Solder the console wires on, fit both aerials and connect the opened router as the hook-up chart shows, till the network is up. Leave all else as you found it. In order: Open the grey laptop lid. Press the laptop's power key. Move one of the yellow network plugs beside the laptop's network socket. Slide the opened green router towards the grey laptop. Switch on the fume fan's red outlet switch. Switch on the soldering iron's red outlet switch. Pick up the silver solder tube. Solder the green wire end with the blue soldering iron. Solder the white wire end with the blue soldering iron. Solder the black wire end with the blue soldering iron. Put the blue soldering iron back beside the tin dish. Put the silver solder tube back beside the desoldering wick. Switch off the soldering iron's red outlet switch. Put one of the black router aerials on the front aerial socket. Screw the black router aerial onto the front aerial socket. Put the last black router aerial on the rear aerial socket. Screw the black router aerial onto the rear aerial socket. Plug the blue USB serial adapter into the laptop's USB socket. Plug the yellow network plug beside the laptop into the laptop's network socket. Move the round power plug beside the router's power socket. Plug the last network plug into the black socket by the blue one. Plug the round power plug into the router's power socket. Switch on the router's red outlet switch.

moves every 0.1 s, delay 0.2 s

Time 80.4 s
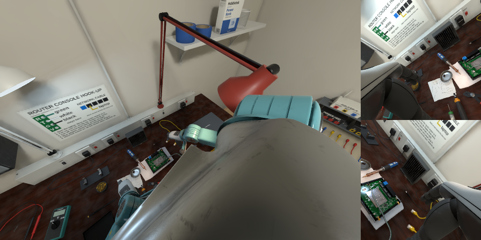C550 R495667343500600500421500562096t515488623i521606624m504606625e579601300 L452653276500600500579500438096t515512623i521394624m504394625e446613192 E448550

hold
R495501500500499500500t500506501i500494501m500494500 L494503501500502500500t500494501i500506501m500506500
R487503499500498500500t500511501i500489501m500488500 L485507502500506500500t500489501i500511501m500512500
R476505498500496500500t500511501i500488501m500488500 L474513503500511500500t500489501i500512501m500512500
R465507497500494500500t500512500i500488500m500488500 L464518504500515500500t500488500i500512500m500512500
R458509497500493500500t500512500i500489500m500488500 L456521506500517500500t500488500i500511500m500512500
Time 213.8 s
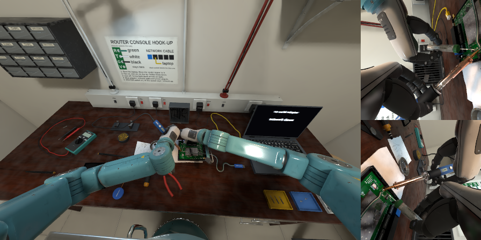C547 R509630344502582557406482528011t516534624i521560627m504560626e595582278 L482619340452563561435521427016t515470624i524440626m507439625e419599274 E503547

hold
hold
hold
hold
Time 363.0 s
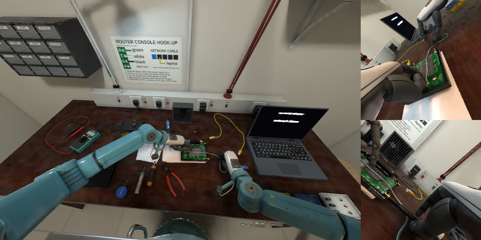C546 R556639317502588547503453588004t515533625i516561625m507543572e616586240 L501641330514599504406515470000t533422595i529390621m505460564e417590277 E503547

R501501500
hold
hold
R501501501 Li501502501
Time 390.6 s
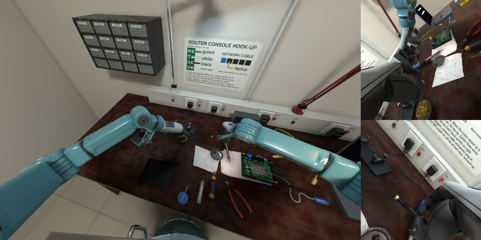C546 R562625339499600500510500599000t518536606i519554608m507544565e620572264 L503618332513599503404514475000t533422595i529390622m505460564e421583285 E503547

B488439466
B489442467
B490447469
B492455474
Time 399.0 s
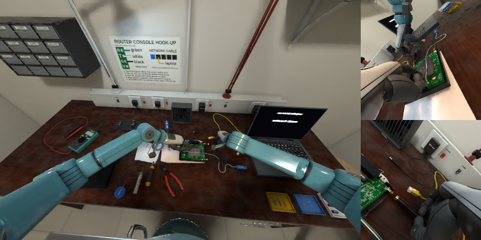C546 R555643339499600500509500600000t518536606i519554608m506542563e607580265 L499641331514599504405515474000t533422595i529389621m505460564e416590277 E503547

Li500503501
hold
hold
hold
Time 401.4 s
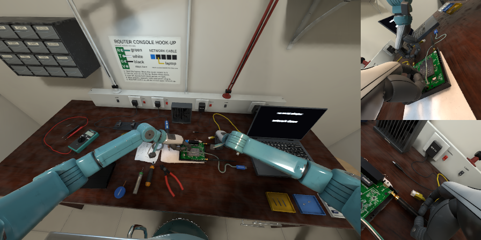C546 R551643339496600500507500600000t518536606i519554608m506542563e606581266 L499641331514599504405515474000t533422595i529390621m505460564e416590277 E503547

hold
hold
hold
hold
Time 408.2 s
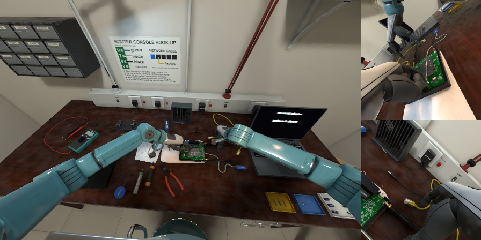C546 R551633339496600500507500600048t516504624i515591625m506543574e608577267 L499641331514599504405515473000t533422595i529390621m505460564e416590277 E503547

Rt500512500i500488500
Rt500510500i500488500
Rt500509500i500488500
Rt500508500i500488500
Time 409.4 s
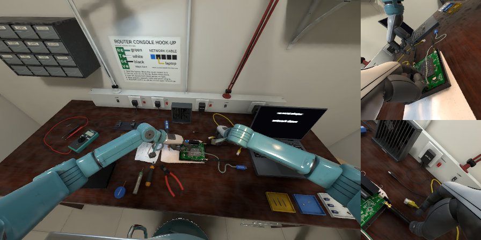C546 R551633339496600500507500600005t515531624i516561625m506543574e608577267 L499641331514599504405515473000t533422595i529390621m505460564e416590277 E503547

R505503498508501497500t499498501i499505501m500500501
R505503498508501497500t499494502
R505504497508501498500
R505504497509501498500
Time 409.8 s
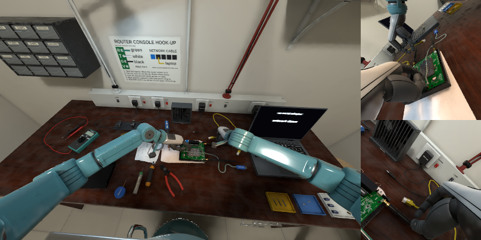C546 R553634339499600509508491599003t515533624i516560625m506543574e610578264 L499641331514599504405515473000t533422595i529390621m505460564e416590277 E503547

R503504498510500498500
R501505498510500499500
R500506498510500499500
R500506498510500499500
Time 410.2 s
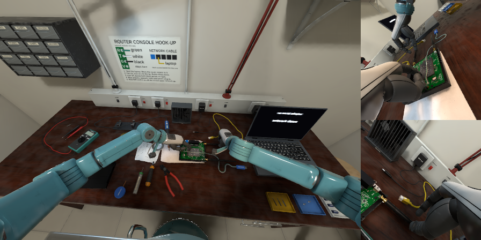C546 R555635338502598522508478597005t515532624i516561625m506543575e611581260 L499641331514599504405515473000t533422595i529390621m505460564e416590277 E503547

R499506499510500499500e499507492
R500506499510500499500e499507492
R500506499510500499500e498508491
R500506498510500500500e497508491
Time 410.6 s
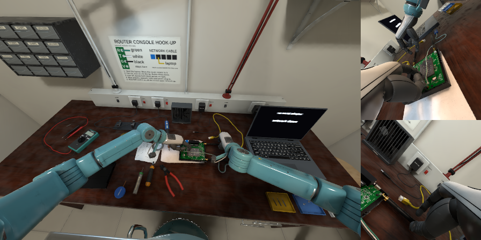C546 R555638338503593536507464593005t515532624i516561625m506543575e610585256 L499641331514599504405515473000t533422595i529390621m505460564e416590277 E503547

R500504499507500500500e497506494
hold
hold
hold
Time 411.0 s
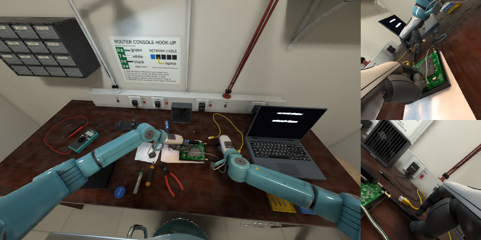C546 R555639338503589546507453588005t515532624i516561625m506543575e609587253 L499641331514599504405515473000t533422595i529390621m505460564e416590277 E503547

Rt500499500
Li500503500
hold
hold
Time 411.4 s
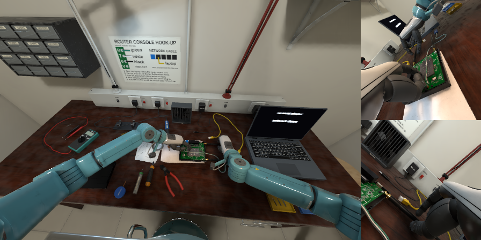C546 R555639338504589546507454588005t515533624i516561625m506543575e609587253 L499641331514599504405515473000t533422595i529390621m505460564e416590277 E503547

Li499504501
Rt500502500i500498500
Rt500504500i500496500
R500501500 Li500504502
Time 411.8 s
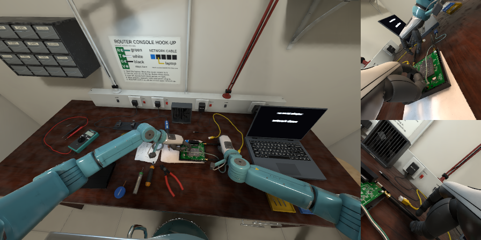C546 R555639338504589546507454588005t515532624i516561625m506543575e609587253 L499641331514599504405515473000t533422595i529391621m505460564e416590277 E503547

Rt499504500i500496500
R499500500t500503500i501496500
Rt500504500i501496500
R500500501497500500500t501504499i501496499m500500499 Li500503502
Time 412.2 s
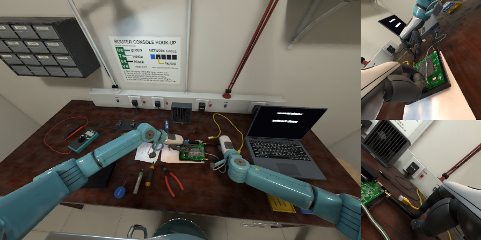C546 R555639338504589546507454588000t515536624i516557625m506543575e609587253 L499641331514599504405515473000t533422595i529391621m505460564e416590277 E503547

R501499504484500501500t502512496i502488495m500500497
R501499506471500502500t502520491i503480490 Li500502501
R501499508463500503500t502521491i503479490m500500497
R500500508458500503500t502522490i502479490m500500497e485481539 Li500501500
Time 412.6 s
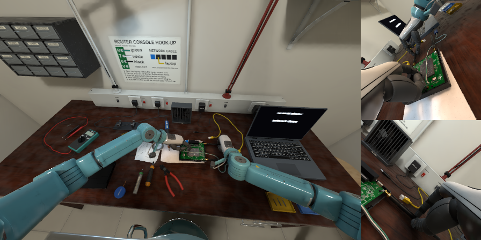C546 R555639338503594533508467594000t516538624i517555625m506544573e610583259 L499641331514599504405515473000t533422595i529391622m505460564e416590277 E503547

R499501507457499504500i497479490m500500497 Li500502501
R499502507459499504500m500500497 Li500502501
R500502507463500503500t503521491m500500497
R500501504473500503500 Li500502501
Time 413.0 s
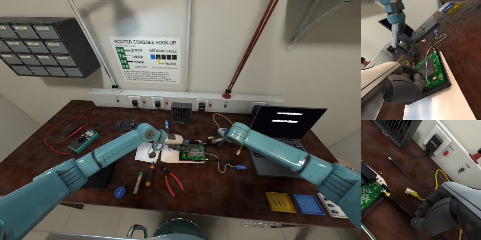C546 R555640339499597475508525597000t515539624i516555625m506544569e600576275 L499641331514599504405515474000t533422595i529390621m505460564e416590277 E503547

R500500502483500502500m500500497
R500501501487500501500 Li499501500
R500501502488500500500m500500497 Li499502500
R500501503489500500500 Li499501500
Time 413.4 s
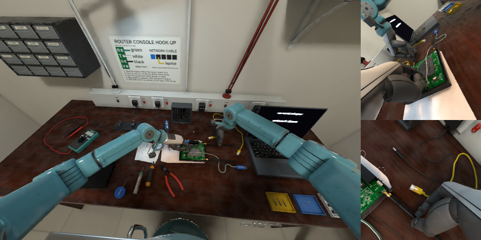C547 R555640339495582442506558581000t515539624i517555625m506544566e588572285 L499641331514599504405515474000t533422595i529390622m505460564e416590277 E503547

R500501503489500501500 Li500502500
R500502503488500501500m500501498
R500501501491500501500
R500499500495500500500 Li500503501
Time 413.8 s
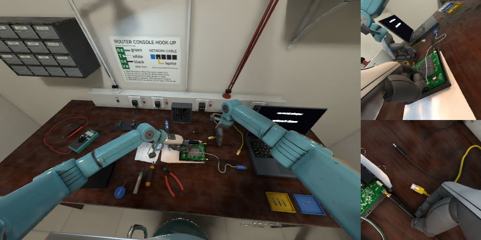C546 R555640340494570429505571570000t515539624i517555625m506544564e573568291 L499641331514599504405515474000t533422595i529390621m505460564e416590277 E503547

hold
R500500500 Li499503502
Li499503502
hold
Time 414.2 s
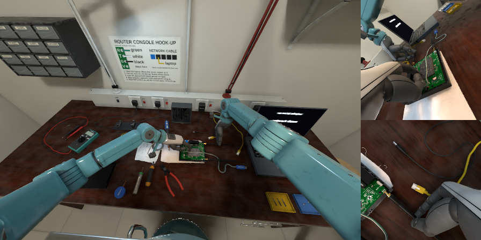C546 R555640340494565424505576565000t515539624i516555625m506545563e566565294 L499641331514599504405515474000t533422595i529391621m505460564e416590277 E503547

Li499502501
Rt503515494i503485494
Rt501504499i501496499
R500499500502500500500t500499500i499500500
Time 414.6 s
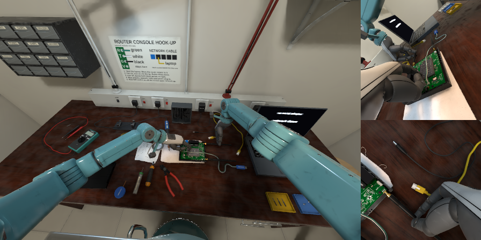C546 R555640340494565424505576565000t515539624i517555625m506545562e567565293 L499641331515599504405515474000t533422595i529391622m505460564e416590277 E503547

R500499500506500499500t499498500i499501500 Li500501500
R501499498510500499500t500498500i499501499
R500499497512500499500t500498500i500502499
R500499497512500500500t500498500
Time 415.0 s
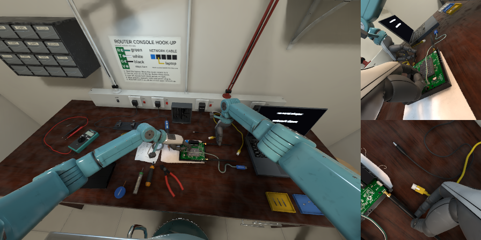C546 R555640340495570428505572569000t515537624i516558626m506545562e578570290 L499641331515599504405515474000t533422595i529390621m505460564e416590277 E503547

R500499498513500500500
R500499498513500499500
R499499498513500499500t500499500m500500501e524503486
R500500497521500498500t500499500m500500502
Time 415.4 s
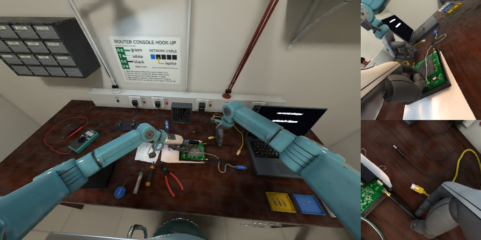C546 R555639339496582443506557582002t515535624i516559625m506545562e591573283 L499641331514599504405515474000t533422595i529390621m505460564e416590277 E503547

R500500495531500498500t500498500i499501500m500499507
R500499492538500498500i499501501m500499505
R499498492540500498500m500499508
R498500492540500497500
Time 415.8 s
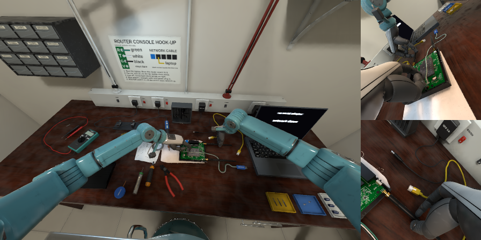C547 R556640339499597476508524597003t515534624i516560625m506544566e605577271 L499641331514599504405515474000t533422595i529390621m505460564e416590277 E503547

R498501493539500497500t500500501m500500505
R498502494537499497500e501523465
R499501496525499498500 Li500502501
R499501498511500499500m500500501
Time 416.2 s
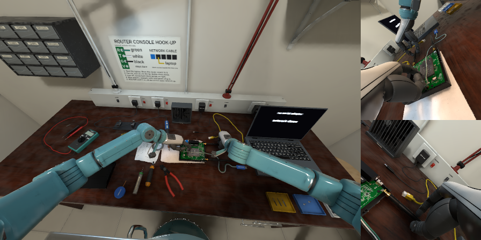C546 R555639338503595532508468594004t515533624i515561626m506543573e609586255 L499641331514599504405515474000t533422595i529390621m505460564e416590277 E503547

hold
hold
hold
hold
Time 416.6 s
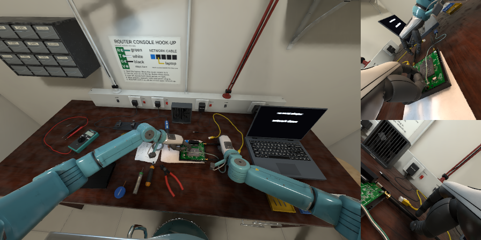C546 R555639338504588547507453588004t515533625i515561626m506543574e609588252 L499641331514599504405515474000t533422595i529390621m505460564e416590277 E503547

Rt501499500
R501501501
hold
hold
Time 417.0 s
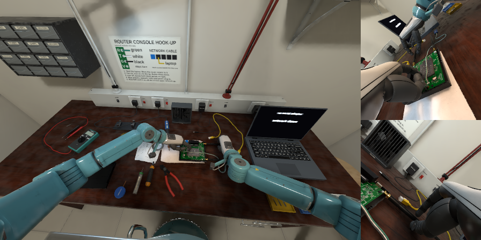C546 R555639338504588547507453588003t515533625i515561626m506543574e609588252 L499641331514599504405515474000t533422595i529390621m505460564e416590277 E503547

R500501501t500498500
hold
hold
hold
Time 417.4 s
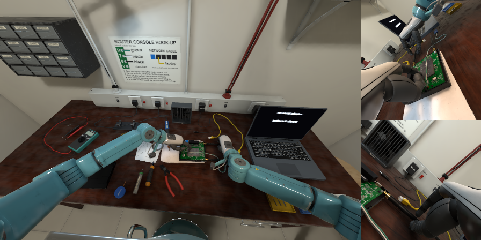C546 R555639338504588547507453588004t516533624i515561626m506543574e609588252 L499641331514599504405515474000t533422595i529390621m505460564e416590277 E503547

Rt499499500
hold
hold
R500501500500499500500i500498500
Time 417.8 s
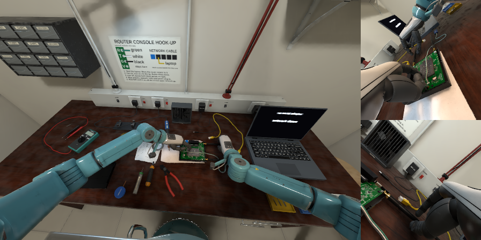C546 R555639338504588547507453588004t515533624i515561626m506543574e609588252 L499641331514599504405515474000t533422595i529390621m505460564e416590277 E503547

Rt500504501i501494500
Ri501494500
Rt500504500i501493499
Rt500504500
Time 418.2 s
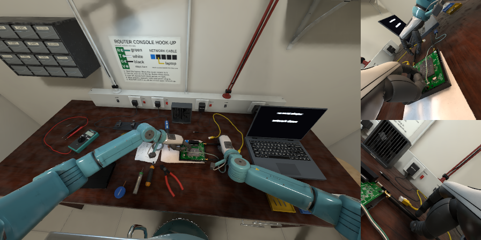C546 R555639338503588547506453588001t515534624i516558626m506543574e609588252 L499641331514599504405515474000t533422595i529390621m505460564e416590277 E503547

R500501501498500500500t501509497i502490497m500500499 Li499502501
R501500504485500501500t502518493i503483493m500500497
R501499507472500502500t502524490i504476489
R501499508463500502500t502522490i504476488m500500497
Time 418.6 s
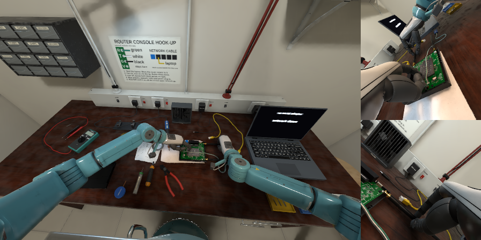C546 R555640338503590543506457590000t515537625i517555626m506543574e609586254 L499641331514599504405515474000t533422595i529390621m505460564e416590277 E503547

R501500508458500503500t502523491i504476489m500500497e485482539
R501501508457500503500m500500497 Li500502501
R500502508459500503500t502523490m500500497
R500502507462500503500
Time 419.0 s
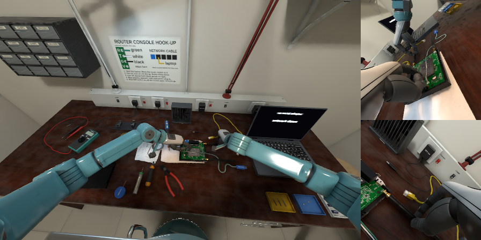C546 R555640339500600491507509599000t516538624i517554626m506543570e604578270 L499641331514599504405515474000t533422595i528390621m505460564e416590277 E503547

R499502504472500503500m500500497
R499501502483500502500
R499501501489500501500
R500501502490500500500m500500497 Li500501500
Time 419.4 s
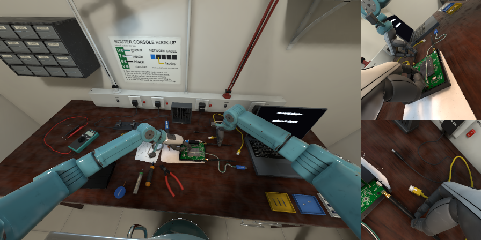C546 R555640340496584447506554584000t515538624i517553626m506543567e590574283 L499641331514599504405515474000t533422595i529390622m505460564e416590277 E503547

R500501502490500500500 Li500501500
R500502502490500501500
R500502503490500501500m500501499 Li500502501
R499502503490500500500
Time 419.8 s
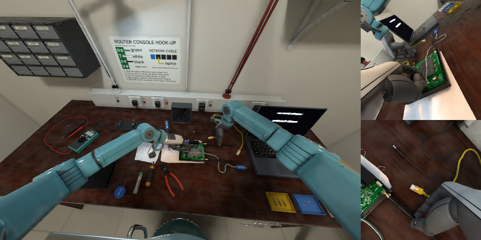C546 R555640340495575434505566575000t515538624i517554626m506544564e581571288 L499641331514599504405515474000t533422595i529390621m505460564e416590277 E503547

R499500501492500500500
R500500499496499500500
R500500500
R500500500500500500500
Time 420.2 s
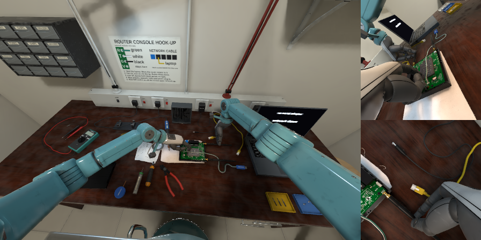C546 R555640340494566425505575566000t515538624i517554626m506544563e567566293 L499641331514599504405515474000t533422595i529390621m505460564e416590277 E503547

hold
Li499502500
hold
Rt502516494i503483493
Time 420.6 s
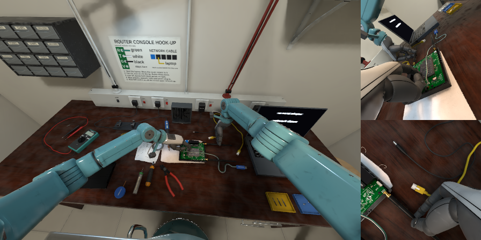C546 R555640340495566425504576565000t515538624i517554626m506544563e566566293 L499641331515599504405515474000t533422595i529390622m505460564e416590277 E503547

Rt501505499i501495499
R500499500501500500500t500499500i499500500 Li500503501
R499499500505500500500t499498500i498501500
R500500499509500499500t499498500i499501499
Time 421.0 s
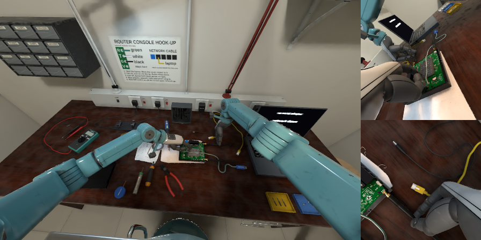C546 R555640340495566425505575566000t516538624i518555626m506544563e568566293 L499641331514599504405515474000t533422595i528390621m505460564e416590277 E503547

R500499498511500499500t500498500i500502499
R500499497511500499500t500495500i499506499m500500502
R500499498511500500500t500494500m500500504
R500500498512500500500t500497500m500499504e526504487 Li499503502
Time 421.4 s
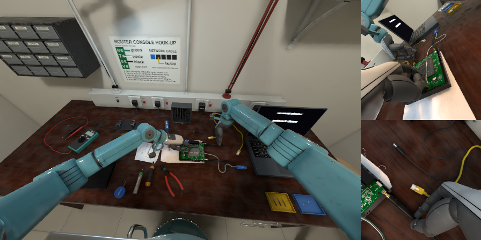C546 R555640340496575434505566575000t515535624i516557626m506545563e583572287 L499641331514599504405515474000t533422595i529391621m505460564e416590277 E503547

R500500498512500499500t501500500m500499507
R500500497514500499500m500500504
R501499496524500498500m500501504 Li500502501
R501499494533500498500t500501500m500500502
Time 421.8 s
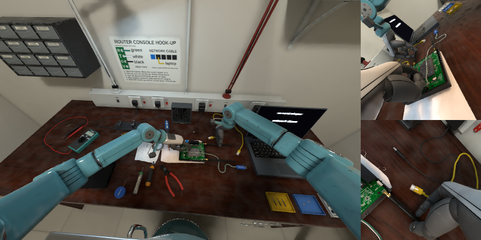C546 R555640340497586448506552585005t515532624i516560625m507543569e594574281 L499641331514599504405515474000t533422595i528391622m505460564e416590277 E503547

R500499493538500498500m500500502
R499500493541500498500m500500502 Li500502500
R498501493541500498500i500499500m500500502 Li500501500
R498501493539500497500 Li500502500
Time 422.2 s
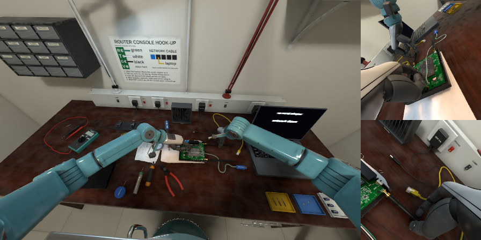C546 R555640339500600494507506600005t515533624i515562625m507544572e607580265 L499641331515599504405515474000t533422595i529391622m505460564e416590277 E503547

R499501494534500497500e500522467
R499501497521499499500
hold
R501501501
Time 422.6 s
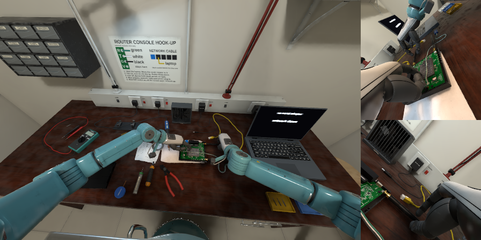C546 R555639338503590544506456590004t515533624i515561625m507544574e609588252 L499641331515599504405515474000t533422595i529390621m505460564e416590277 E503547

hold
Rt500499500
hold
Li500503501
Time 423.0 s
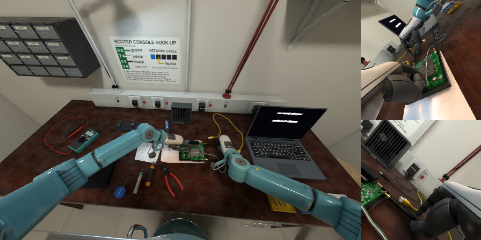C546 R555639338503588547506453588004t515533624i515561625m507544574e609588251 L499641331514599504405515474000t533422595i529391621m505460564e416590277 E503547

hold
hold
R500501500500501500500t499501500i500498500 Li500503502
R500501499t500504500i501496500
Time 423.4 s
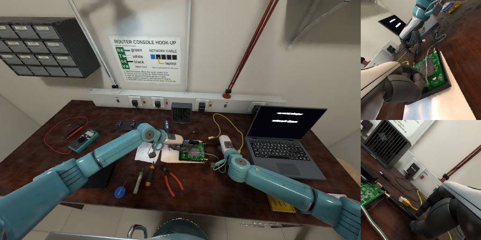C546 R555639338503588547506453588004t516533624i515561625m507544574e609588251 L499641331514599504405515474000t533422595i529391621m505460564e416590277 E503547

Ri501495500 Li500502501
Rt500504500i501495500 Li500502501
Rt500502500i500495500
R500500501498500500500t499500500i500499500
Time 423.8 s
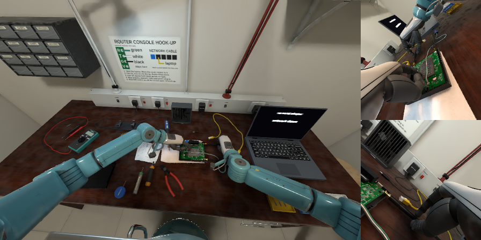C546 R555640338503588546507453588000t515536624i516557625m507544574e609589251 L499641331515599504405515474000t533422595i529391622m505460564e416590277 E503547

R501499503485500501500t500509497i501492497m500500499 Li500501501
R502499506472501502500t502517493i503484492m500500497 Li500501500
R501499508463500502500t503523490i504478489e494483534 Li500501500
R501500508458500503500i504480491m500500497e485483540 Li500501500
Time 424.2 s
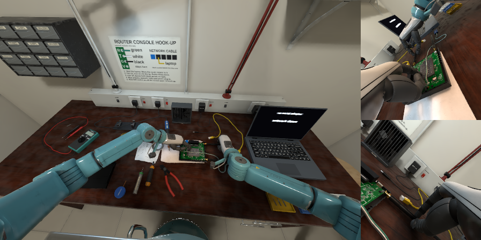C546 R555640338502594534508466594000t515537624i516555625m507544573e609585257 L499641331514599504405515473000t533422595i529390622m505460564e416590277 E503547

R500500508457500504500t502522491m500500497 Li500502501
R500501508459500503500m500500497 Li500503501
R500502507462499503500m500500497
R499501505472500503500 Li500502500
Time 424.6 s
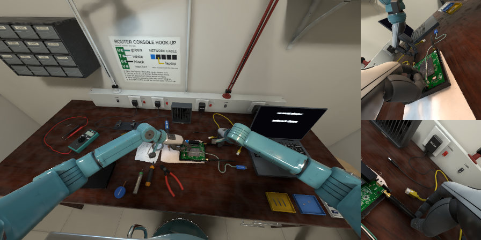C546 R555640339498597476508524597000t516538624i516554625m507544569e600578274 L499641331514599504405515473000t533422595i529389621m505460564e416590277 E503547

R499500503483500502500i504480491m500500497 Li499503501
R500500501488500501500 Li499503501
R500501502489500501500
R500502502489500501500m500500497
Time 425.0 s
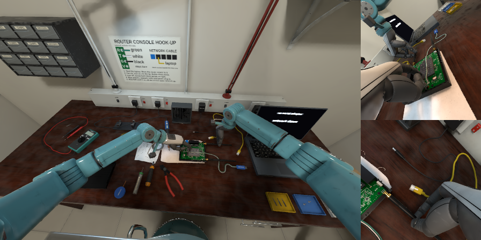C547 R555640339495582443506557582000t515538624i516554625m507544566e588574284 L499641331514599504405515474000t533422595i529390621m505460564e416590277 E503547

R500501502489500500500
R500501503489500500500
R499501502490500501500
R500500501494500500500
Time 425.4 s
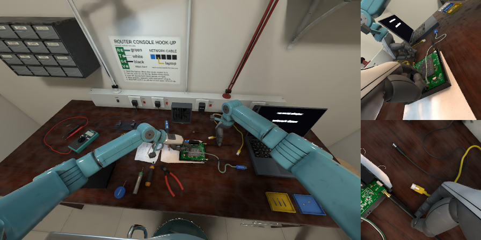C546 R555640340494571430506570571000t515538624i516554625m507544563e575570290 L499641331514599504405515474000t533422595i529390621m505460564e416590277 E503547

hold
R500500500
R500500500500500500500
hold
